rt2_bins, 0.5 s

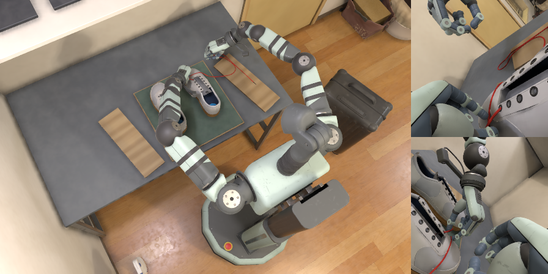R 647 -88 917, 4 30 -95, 27 91 30, 0, tips 15 31 90, 16 48 92, 6 36 63, -8 34 56. L 651 27 844, 12 -21 -97, -65 72 -23, 6, tips 12 -26 104, 13 -52 106, 5 -37 62, -8 -34 56. Base. Camera -35 455 2260, 26 -23 -94, -52 -85 6

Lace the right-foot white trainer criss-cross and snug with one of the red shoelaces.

0 128 128 128 128 128 128 255 128 128 128 128 128 128 128 128 128 128 128 128 126 126 145 132 129 141 237 128 128 128 128 128 128 128 128 128 128 128 128 128 128 128
